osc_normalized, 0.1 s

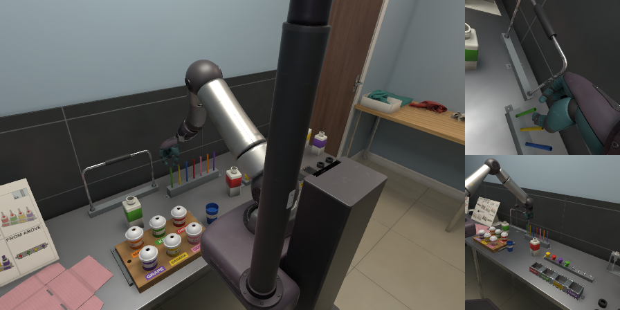R 656 -23 178, 0 0 -100, 76 65 0, 11, tips 15 28 125, 15 66 125, 6 43 74, -10 40 66, -21 39 60. Base. Camera -253 426 828, 64 -57 -52, -64 -77 5

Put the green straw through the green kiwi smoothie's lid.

[0.000, -0.001, -0.059, 0.000, 0.000, 0.000, 0.77, 0.000, 0.000, 0.000, 0.000, 0.000, 0.000, 0.000, 0.000, 0.000, 0.000, 0.000, 0.000, 0.000, 0.000, 0.000, 0.000, 0.000, 0.000]
